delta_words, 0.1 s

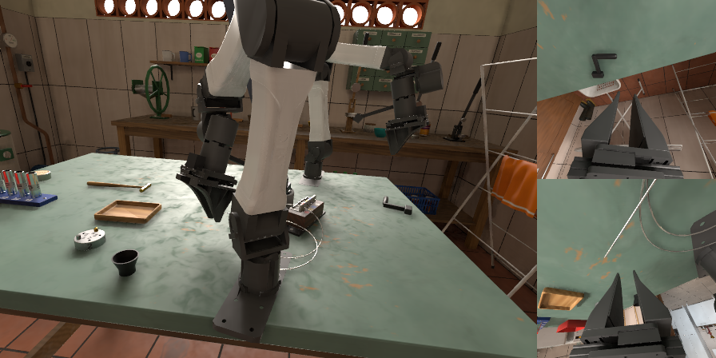R -98 259 506, -23 93 -30, 73 -4 -69, 22. L 383 154 776, 25 95 -18, 62 -2 78, 22. Camera 301, 2 32 95, 100 -6 0

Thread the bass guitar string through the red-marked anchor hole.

R right 8 up 8 away 2 tipaway 1 cw 3 tipright 1 L right 0 tipaway 0
